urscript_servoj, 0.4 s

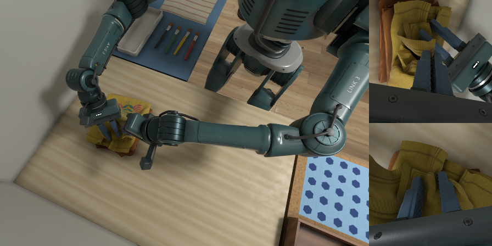R joints 71 29 -75 56 -89 64 -42, 641 -167 75, 22 41 -89, 88 -47 0, 22. L joints 79 11 -87 65 -89 41 -106, 603 -105 149, 30 -66 -69, 29 -63 73, 3. Torso joints 399. Base. Camera 631 146 684, -29 -25 -93, -68 74 1
servoj([1.2425, 0.5052, -1.3038, 0.9719, -1.5515, 1.1165, -0.7275]) # right
rq_move(204) # right
servoj([1.3701, 0.1837, -1.5104, 1.1422, -1.5507, 0.7179, -1.8553]) # left
rq_move(247) # left
set_torso([0.399])
set_base([0.000, 0.000, 0.0000])

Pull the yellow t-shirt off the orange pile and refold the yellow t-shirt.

servoj([1.2335, 0.5429, -1.3008, 1.0090, -1.5485, 1.1169, -0.7277]) # right
rq_move(255) # left
set_base([0.000, 0.000, -0.0003])
